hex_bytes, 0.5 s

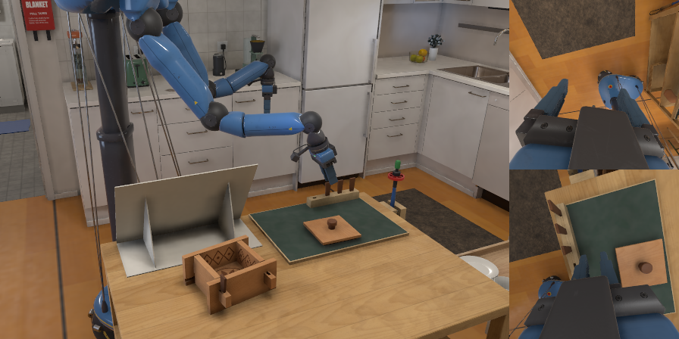R 264 664 1481, 37 92 10, 33 -2 -95, 24. L 62 623 2193, 0 100 0, -1 0 -100, 94. Base. Camera 809, 0 39 92, 100 -1 0

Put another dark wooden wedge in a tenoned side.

9135A790D88D813749BE2800800800800800800000800800800
